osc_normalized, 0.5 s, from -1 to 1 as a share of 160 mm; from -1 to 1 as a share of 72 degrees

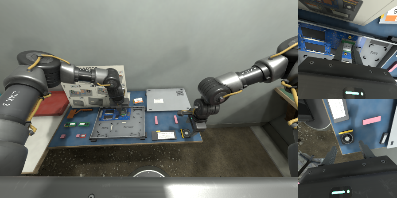R 374 -232 88, 1 0 -100, 100 5 1, 68. L 518 180 34, 0 0 -100, 4 -100 0, 25. Base. Head 0 50. Camera 127 0 641, 64 0 -77, 0 -100 0

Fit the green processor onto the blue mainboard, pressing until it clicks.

[0.000, 0.000, 0.000, 0.000, 0.000, 0.000, -0.25, -0.003, 0.002, -0.052, 0.000, 0.000, 0.000, 0.77, 0.000, 0.000, 0.000, 0.000, 0.000]
